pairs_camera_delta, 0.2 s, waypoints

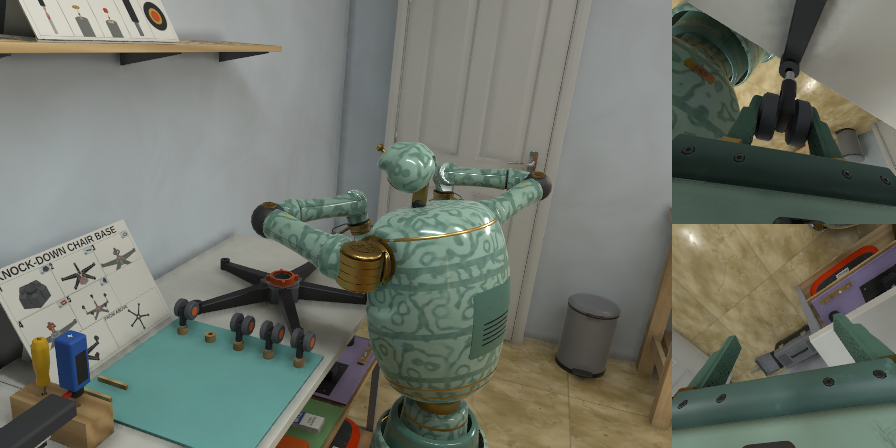R 355 32 1929, -6 94 33, -69 20 -70, 110. L 108 133 1694, 26 92 29, 4 -31 95, 50. Base. Camera 791, 7 -94 -32

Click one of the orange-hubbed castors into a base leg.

R: position x=+0 y=+0 z=+0 rotation rx=+0.0 ry=+0.0 rz=+0.1 | L: position x=+10 y=+13 z=+6 rotation rx=+0.4 ry=+1.3 rz=+0.0 grip=-10 | base forward=+0 left=+0 turn_left=+0.0
